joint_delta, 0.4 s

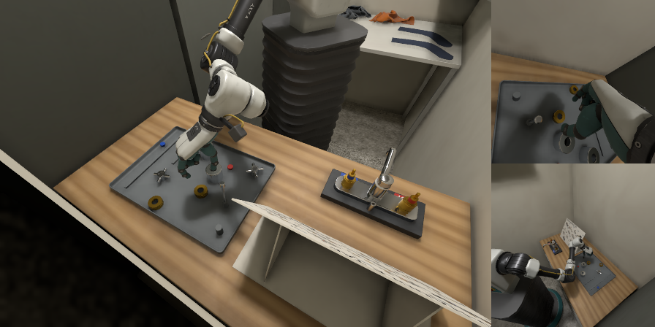R joints 9 43 93 6 -100 84, 391 -578 134, 0 0 -100, 2 -100 0, 35, tips 15 12 124, 15 81 125, 6 43 74, -10 40 66, -21 39 59. Torso joints 448. Base. Camera 782 -581 589, -61 20 -76, 36 93 -4

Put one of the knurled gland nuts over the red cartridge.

R500496508494492500500t500500500i500500500m500500500r500500499l500500500 B495455500
